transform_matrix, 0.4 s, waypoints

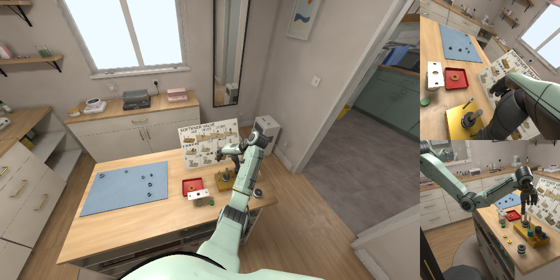R 473 -421 191, 0 0 -100, 94 33 0, 109, tips 20 -7 149, 27 119 150, 5 124 150, -16 123 145. Camera 67 -45 860, 63 -40 -67, -54 -84 -1
matrix: -0.330 0.944 -0.002 0.473 0.944 0.330 -0.003 -0.421 -0.002 -0.003 -1.000 0.191; gripper: 0.109; thumb: 0.020 -0.007 0.149; index: 0.027 0.119 0.150; middle: 0.005 0.124 0.150; ring: -0.016 0.123 0.145

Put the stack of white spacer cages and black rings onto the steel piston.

matrix: -0.112 0.994 -0.002 0.448 0.994 0.112 -0.005 -0.435 -0.004 -0.003 -1.000 0.196; gripper: 0.077; thumb: 0.019 0.010 0.149; index: 0.027 0.102 0.150; middle: 0.005 0.107 0.150; ring: -0.016 0.106 0.145
